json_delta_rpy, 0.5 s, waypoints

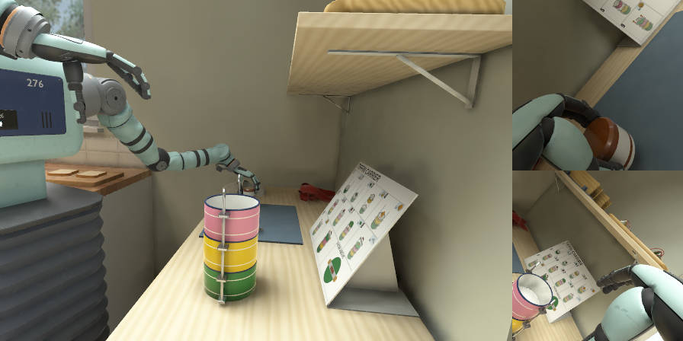R 382 -26 1267, 27 32 -91, 58 70 42, 81, tips 13 -10 103, 20 89 104, 5 90 105. L 262 742 937, 18 5 -98, -95 -26 -19, 46, tips 12 -10 104, 21 -68 105, 5 -69 105. Base. Camera 768 -348 1259, -39 90 -19, 91 41 4

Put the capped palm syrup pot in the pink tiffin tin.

{"right": {"position": {"x": 0.0, "y": -0.1, "z": -0.1}, "thumb": {"thumb_x": 0.0, "thumb_y": 0.1, "thumb_z": 0.0}, "index": {"index_x": -0.1, "index_y": -0.1, "index_z": 0.0}, "middle": {"middle_x": -0.1, "middle_y": 0.0, "middle_z": 0.0}}, "left": {"position": {"x": 17.2, "y": -42.0, "z": 70.5}, "rotation": {"roll": -0.6, "pitch": 0.1, "yaw": -2.2}, "grip": 0.39, "thumb": {"thumb_x": 1.6, "thumb_y": -16.6, "thumb_z": -1.9}, "index": {"index_x": -1.0, "index_y": 8.4, "index_z": -0.9}, "middle": {"middle_x": 0.0, "middle_y": 7.9, "middle_z": -1.5}}, "base": {"forward": 0.0, "left": 0.1, "turn_left": 0.0}}
